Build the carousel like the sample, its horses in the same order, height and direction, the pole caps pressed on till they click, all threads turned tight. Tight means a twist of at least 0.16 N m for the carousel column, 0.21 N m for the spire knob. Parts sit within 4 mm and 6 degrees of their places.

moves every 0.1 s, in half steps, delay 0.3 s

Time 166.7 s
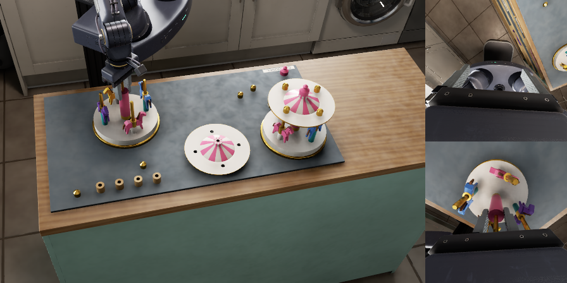C550 R448786533500600501443501418031e425678588 L518717648500600500457500410110e494674721

R499498503500600500500
R499498503500610500500
R498498501500608500500
R498498501500588500500
R498498501500568500500
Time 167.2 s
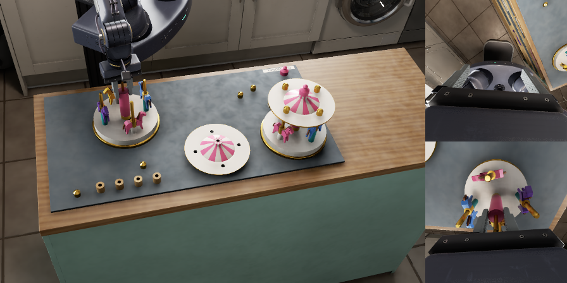C550 R448786533500600501405501469031e425677588 L518717648500600500457500410110e494674721

R498498501500554500500
R498498501500544500500
R498498501500542500500
R498498501500542500500
R498498501500542500500
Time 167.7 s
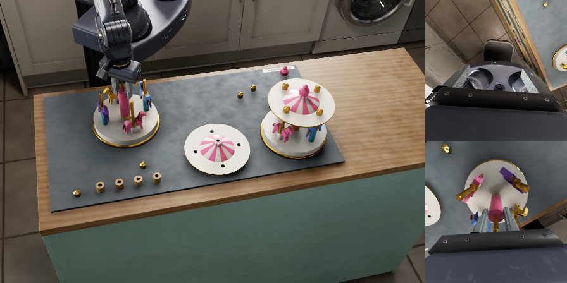C550 R448786533501600500407501538031e425677588 L518717648500600500457500410110e494674721

R498498501500540500500
R498498501500540500500
R498498501500542500500
R498498501500542500500
R498498501500540500500
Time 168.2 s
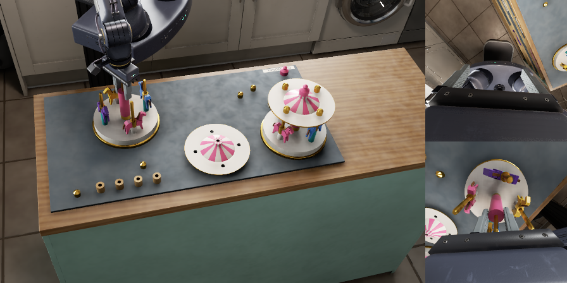C550 R448786533501600500429501570031e425677589 L518717648500600500457500410110e494674721

R497498502500540500500
R497498502500540500500
R498498501501526502500
hold
R498498504500502500500
